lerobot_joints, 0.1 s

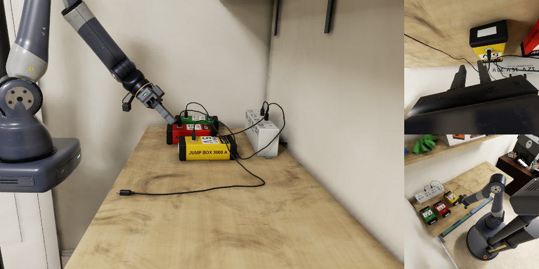R joints -31 24 118 -87 33 104, 475 111 976, 70 -21 -68, 5 97 -24, 29. Torso joints 511. Base. Camera 560 -882 1223, 2 96 -28, 100 -1 2
{"j1.pos": -31.2, "j2.pos": 23.8, "j3.pos": 118.2, "j4.pos": -86.9, "j5.pos": 32.9, "j6.pos": 103.8, "grip.pos": 26, "t1.pos": 511.1, "forward.pos": 0.0, "left.pos": 0.0, "turn_left.pos": 0.0}

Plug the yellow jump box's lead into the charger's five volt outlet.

{"j1.pos": -28.1, "j2.pos": 24.9, "j3.pos": 115.3, "j4.pos": -70.6, "j5.pos": 43.4, "j6.pos": 79.9, "grip.pos": 26, "t1.pos": 511.1, "forward.pos": -0.1, "left.pos": 0.2, "turn_left.pos": 0.0}
